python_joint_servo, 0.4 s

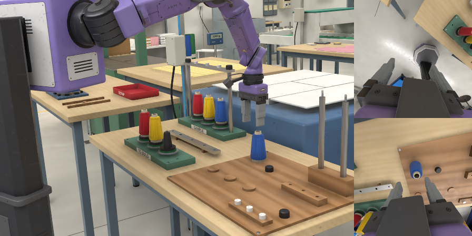R joints 118 41 17 81 -36 -54 49, 533 -410 137, -1 0 -100, -42 -91 0, 61. L joints 170 87 25 131 -34 -124 86, 361 329 364, 0 0 -100, 0 -100 0, 94. Torso joints 838. Base. Camera -784 -1088 534, 77 58 -25, 59 -81 -6
right.servo_j([2.053, 0.723, 0.303, 1.422, -0.625, -0.950, 0.855])
right.gripper.move(0.061)
left.servo_j([2.973, 1.515, 0.444, 2.292, -0.595, -2.158, 1.508])
left.gripper.move(0.094)
torso.move(0.838)
base.move(0.000, 0.000, 0.000)

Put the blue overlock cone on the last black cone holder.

right.servo_j([2.000, 0.742, 0.325, 1.363, -0.628, -0.950, 0.815])
left.servo_j([2.971, 1.513, 0.443, 2.293, -0.597, -2.155, 1.507])
